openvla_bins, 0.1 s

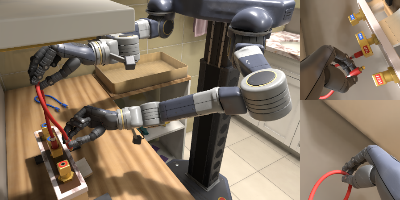R -249 -45 523, -68 72 -10, -48 -55 -68, 5, tips 17 34 126, 26 55 127, 8 53 127, -10 43 56, -22 42 51. L -215 107 623, -66 50 -57, 76 44 -49, 8, tips 17 -33 124, 24 -57 125, 7 -56 125, -10 -40 62, -21 -40 56. Base. Camera 1432, 0 -86 -50

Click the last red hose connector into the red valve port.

128 131 128 128 128 128 0 128 128 128 128 128 128 128 128 128 128 128 128 128 128 128 126 132 120 120 128 129 0 128 128 128 128 129 128 128 129 128 128 128 128 128 128 127 128 128 128
